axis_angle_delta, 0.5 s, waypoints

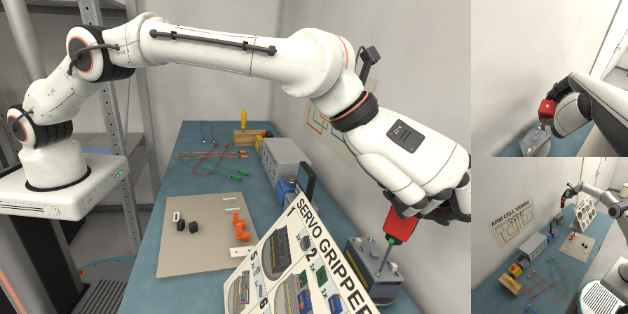R 944 -219 290, 40 36 -84, 67 -74 0, 36, tips 21 38 177, 33 95 177, 8 96 178, -14 61 79, -31 59 72. Base. Camera 661 -580 518, -7 90 -44, 99 9 4

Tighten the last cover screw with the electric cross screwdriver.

position: 0.0 0.0 0.1; gripper: 2.1; thumb: 0.1 2.7 -0.8; index: 0.0 -1.0 -0.2; middle: -0.1 -1.4 -0.5; ring: 0.0 0.0 0.0; little: 0.1 0.0 0.0
base: 0.0 0.0 0.0
